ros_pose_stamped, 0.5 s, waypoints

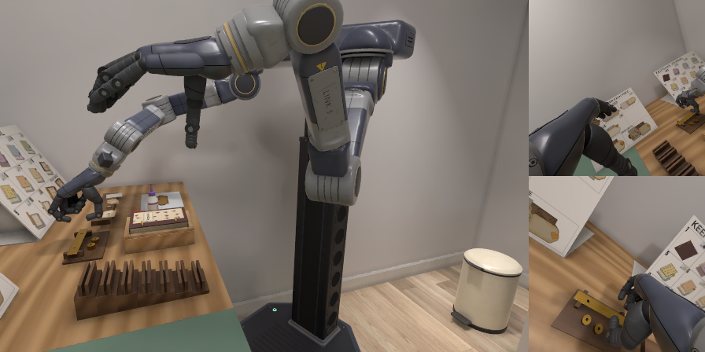R 610 -228 65, 2 1 -100, 89 -46 1, 18, tips 17 24 106, 17 70 107, 7 44 74, -10 41 66, -22 39 60. L 599 177 338, 20 -45 -87, -73 52 -44, 96, tips 15 12 123, 21 -106 124, 4 -106 125, -13 -107 122, -28 -104 102. Base. Camera 781 568 371, -69 -67 -25, -70 71 2
right_pose: {position: {x: 0.6102, y: -0.2277, z: 0.0653}, orientation: {x: 0.855, y: 0.518, z: 0.014, w: 0.000}}
right_gripper: {position: 0.0178}
right_thumb: {thumb_x: 0.0169, thumb_y: 0.0242, thumb_z: 0.1060}
right_index: {index_x: 0.0170, index_y: 0.0699, index_z: 0.1073}
right_middle: {middle_x: 0.0065, middle_y: 0.0440, middle_z: 0.0741}
right_ring: {ring_x: -0.0097, ring_y: 0.0407, ring_z: 0.0665}
right_little: {little_x: -0.0216, little_y: 0.0387, little_z: 0.0600}
left_pose: {position: {x: 0.5991, y: 0.1772, z: 0.3377}, orientation: {x: 0.420, y: -0.871, z: 0.256, w: 0.007}}
left_gripper: {position: 0.0960}
left_thumb: {thumb_x: 0.0150, thumb_y: 0.0120, thumb_z: 0.1231}
left_index: {index_x: 0.0211, index_y: -0.1056, index_z: 0.1242}
left_middle: {middle_x: 0.0040, middle_y: -0.1062, middle_z: 0.1253}
left_ring: {ring_x: -0.0126, ring_y: -0.1069, ring_z: 0.1215}
left_little: {little_x: -0.0281, little_y: -0.1044, little_z: 0.1022}
base: {forward: 0.0000, left: 0.0000, turn_left: 0.000}

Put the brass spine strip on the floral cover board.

right_pose: {position: {x: 0.6191, y: -0.2271, z: 0.0395}, orientation: {x: 0.844, y: 0.536, z: 0.020, w: 0.025}}
right_thumb: {thumb_x: 0.0170, thumb_y: 0.0239, thumb_z: 0.1061}
right_index: {index_x: 0.0170, index_y: 0.0700, index_z: 0.1074}
right_middle: {middle_x: 0.0066, middle_y: 0.0441, middle_z: 0.0742}
right_little: {little_x: -0.0214, little_y: 0.0388, little_z: 0.0601}
left_pose: {position: {x: 0.5989, y: 0.1771, z: 0.3379}, orientation: {x: 0.420, y: -0.871, z: 0.256, w: 0.007}}
base: {forward: -0.0001, left: 0.0001, turn_left: 0.000}
